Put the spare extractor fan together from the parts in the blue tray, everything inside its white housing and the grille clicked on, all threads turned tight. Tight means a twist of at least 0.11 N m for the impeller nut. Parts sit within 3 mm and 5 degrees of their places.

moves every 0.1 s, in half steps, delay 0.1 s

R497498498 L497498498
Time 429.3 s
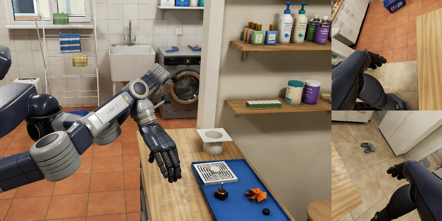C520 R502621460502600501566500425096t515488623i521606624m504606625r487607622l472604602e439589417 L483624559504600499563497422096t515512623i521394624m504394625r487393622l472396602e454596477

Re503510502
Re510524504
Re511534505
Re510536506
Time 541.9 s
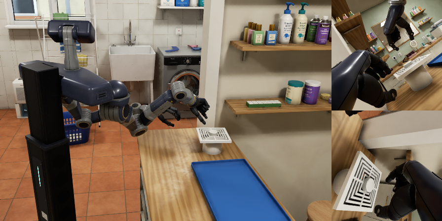C520 R551650623559579486524499597037t515511624i515582626m506544574r490540565l479539559e468660622 L517668655578558474445582518034t515477624i521428626m504428626r488428622l472427609e388675675

R469486482
hold
hold
hold
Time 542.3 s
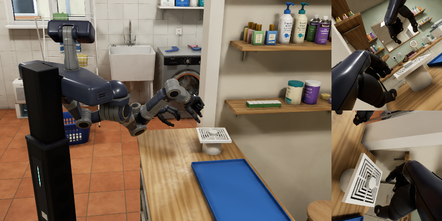C520 R546648620559580485524500597037t515511624i515582626m506543574r490540566l479539559e466660622 L517668655578558474445582518034t515477624i521428626m504428626r488428622l472427609e388675675

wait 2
R498498496
hold
R499498497
hold
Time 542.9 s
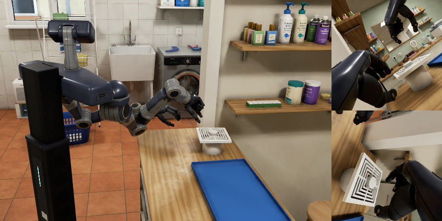C520 R546648620558580485524500597037t515511624i515582626m506543574r490540566l479539559e467660622 L517668655578558475445582518034t515477624i521428626m504428626r488428622l472427609e388675675

hold
hold
hold
hold
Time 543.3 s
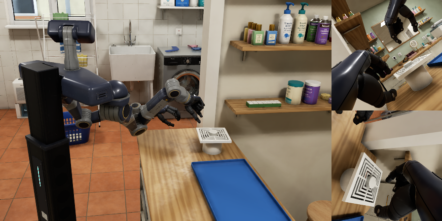C520 R546648620558580485524500597037t515511624i515582626m506543574r490540566l479539559e467660622 L517668655578558475445582518034t515477624i521428626m504428626r488428622l472427609e388675675

hold
hold
hold
hold
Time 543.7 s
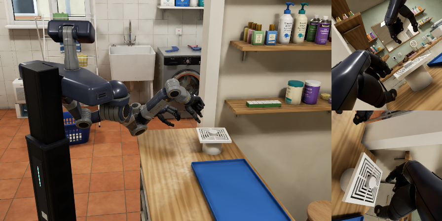C520 R546648620558580485524500597037t515511624i515582626m506543574r490540566l479539559e467660622 L517668655578558475445582518034t515477624i521428626m504428626r488428622l472427609e388675675

done
